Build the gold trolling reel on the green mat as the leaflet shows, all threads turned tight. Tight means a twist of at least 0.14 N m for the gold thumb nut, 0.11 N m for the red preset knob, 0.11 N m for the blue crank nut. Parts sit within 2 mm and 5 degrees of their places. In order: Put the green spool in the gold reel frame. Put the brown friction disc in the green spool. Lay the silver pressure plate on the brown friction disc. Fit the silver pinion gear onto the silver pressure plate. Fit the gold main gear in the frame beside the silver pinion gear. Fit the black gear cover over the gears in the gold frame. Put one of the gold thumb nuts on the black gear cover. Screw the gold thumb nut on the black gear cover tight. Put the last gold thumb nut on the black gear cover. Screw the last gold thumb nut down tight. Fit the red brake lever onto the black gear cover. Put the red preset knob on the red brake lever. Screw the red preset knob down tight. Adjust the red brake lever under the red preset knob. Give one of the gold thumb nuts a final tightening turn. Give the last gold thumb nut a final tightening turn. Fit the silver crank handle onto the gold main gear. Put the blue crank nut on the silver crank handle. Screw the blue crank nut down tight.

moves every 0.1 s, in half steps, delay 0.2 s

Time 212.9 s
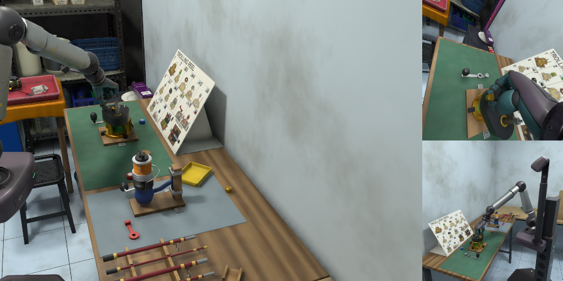C528 R400667624500600501523499597005t510533625i519561627m506544569r490541563l479541557e367570526

Rt504500500i497500500
Rt503498500i499502500
Rt502495499i500504499
Rt499496499
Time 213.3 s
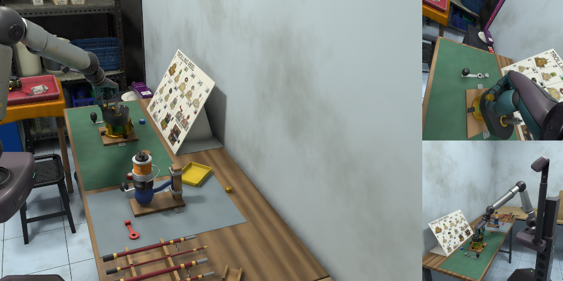C528 R401667624500600501523499597008t516531625i515563627m506544569r490541563l479541557e367570526

Rt493498500i505501500
Rt488503500i511498500
Rt486506500i513494500
Rt491508500i509493500
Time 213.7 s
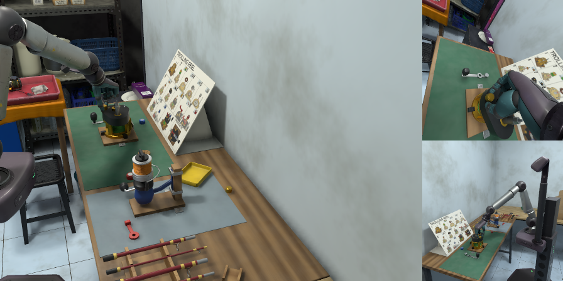C528 R401667624500600501523499597012t510528624i520565626m506544569r490541563l479541557e367570526

Rt499509500i501491499
Rt507512499i495488497
Rt510512498i493487496
Rt511507499i495490497
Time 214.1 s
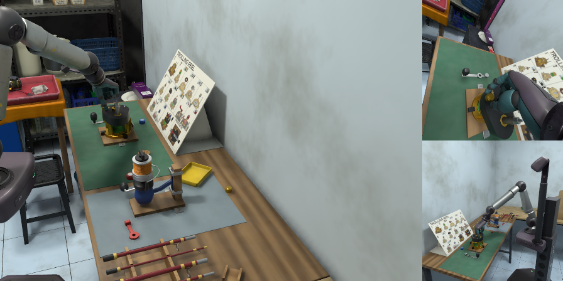C528 R401667624500600501523499597000t503537624i528557626m506544569r490541563l479541557e367570526

Ri495491497
Rt511507498
Rt511508497i495490496
Rt511509497i495490496
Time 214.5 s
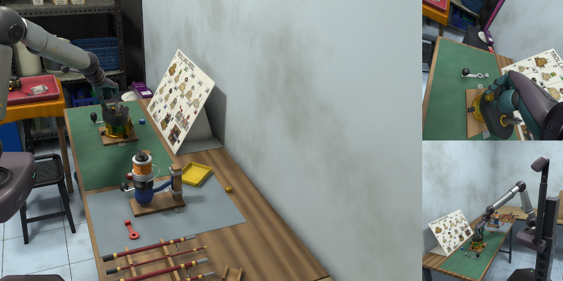C528 R401667624500600501523499597001t506535625i525558627m506544569r490541563l479541557e367570526

Rt511510496i495489495
Rt511512496i496488495
Ri497487496
Rt508513496
